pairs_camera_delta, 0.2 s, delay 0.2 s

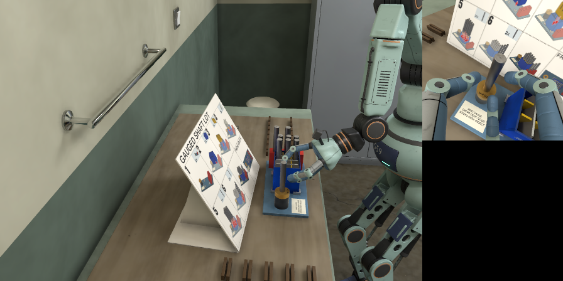R 224 93 1123, -84 52 15, 0 -28 96, 40, tips 0 -28 147, 24 14 147, -24 14 147. Base. Camera 750, -3 -88 -47

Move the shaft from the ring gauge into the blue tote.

position x=+2 y=-12 z=-5 rotation rx=-8.4 ry=+5.8 rz=-25.3 grip=+1 thumb thumb_x=+0 thumb_y=-1 thumb_z=+0 index index_x=+0 index_y=+0 index_z=+0 middle middle_x=+0 middle_y=+1 middle_z=+0 | base forward=+0 left=+0 turn_left=+0.0
